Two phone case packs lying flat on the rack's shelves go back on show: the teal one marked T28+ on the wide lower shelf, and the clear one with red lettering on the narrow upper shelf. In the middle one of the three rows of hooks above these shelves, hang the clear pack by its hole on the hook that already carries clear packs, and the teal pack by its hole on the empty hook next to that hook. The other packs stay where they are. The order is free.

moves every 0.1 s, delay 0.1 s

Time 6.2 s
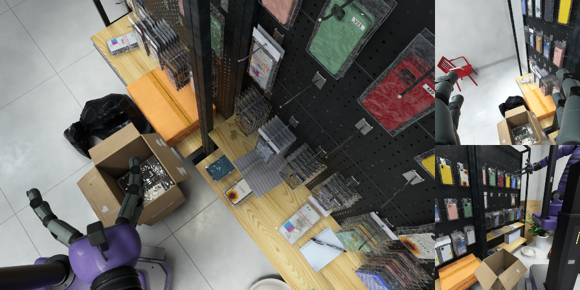C573 R452626273458532585591519537126t518426647i518574647m482574647r482426647e409592175

hold
R501501500t500506500i500494500m500494500r500506500
R502502499500501501500t500512500i500489500m500489500r500511500
Ri500489500m500489500r500511500
Rt500509499i500489499m500489499r500511499
R500500500t500506500i500489500m500489500r500511500
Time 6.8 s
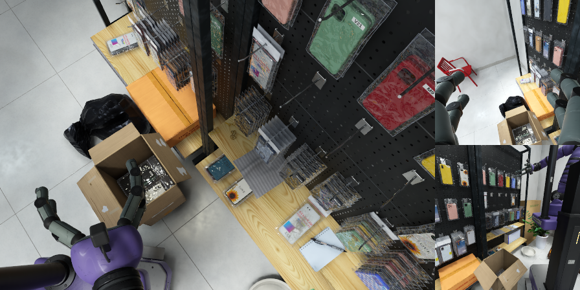C573 R452626273459531586591520537111t518437647i518564647m482564647r482436647e409592175

Rt500505500i500489500m500489500r500511500
Rt500506500i500488500m500488500r500512500
Rt500507500i500489500m500489500r500511500
R502503501499501501500t500508500i500489500m500489500r500511500
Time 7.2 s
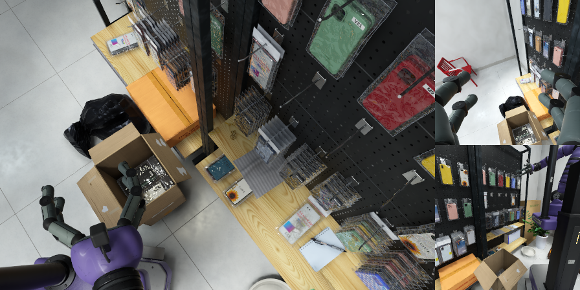C573 R452626273459531586591520536092t518444647i518551647m482551647r482449647e409592175

R507509503496504502500t500508500i500488500m500488500r500512500
R514518505491507503500t500508500i500488500m500488500r500512500
R520527506487509505500t500509500i500488500m500488500r500512500
R527535506484513507500t500509500i500488500m500488500r500512500
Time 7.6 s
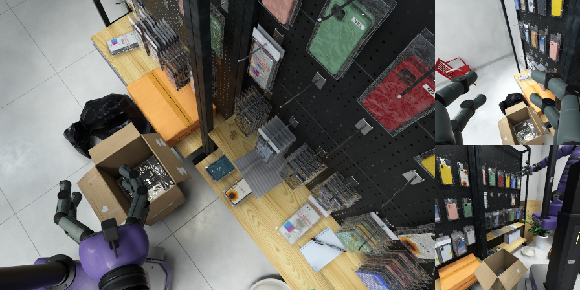C573 R456631274463536585592525530068t518453647i518538647m482538647r482462647e410591177

R533543504481517509500t500510500i500495500m500495500r500505500
R538550500479520509500t500512500i500494500m500494500r500506500
R543556496478522509500t500512500
R547561491477525509500t500503499i500493498m500493498r500507498
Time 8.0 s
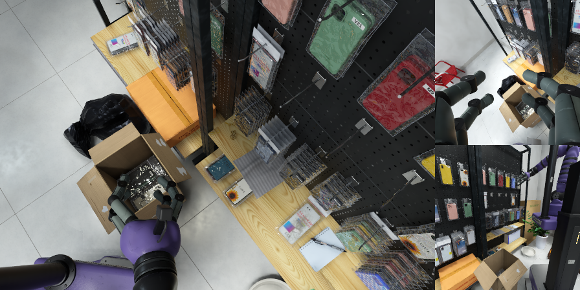C573 R470650275477556580591541498047t518465647i518528647m482528647r482472647e417589185

R550564484476528509500t500512496i500479493m500479493r500521493
R551565478477531508500t500501500i500498500m500498500r500502500
R551565473478532506500t500510498i500490497m500490497r500510497
R551564469480532504500t500498502i500511503m500511503r500489503e541506520
